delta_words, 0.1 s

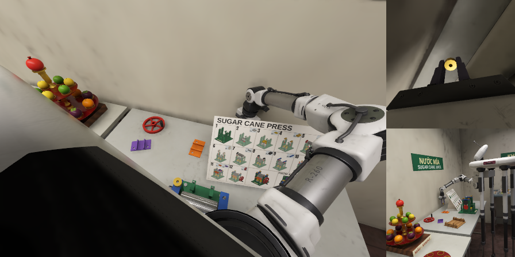R 260 590 505, 0 100 -1, 48 -1 -88, 26. Base. Head 34 49. Camera 665, 0 75 66, 100 0 0

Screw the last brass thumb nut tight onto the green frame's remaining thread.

R up 17 close 26
